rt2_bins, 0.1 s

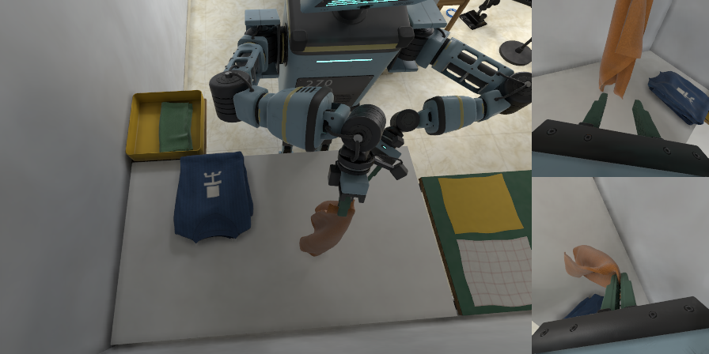R 576 -89 524, 53 -3 -85, 83 -19 53, 4. L 414 60 315, 64 -61 -47, -69 -72 1, 45. Base. Camera 708 -280 1114, -35 3 -94, 6 100 1

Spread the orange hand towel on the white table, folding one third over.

0 128 127 128 129 128 138 255 129 128 129 126 127 124 151 128 128 128
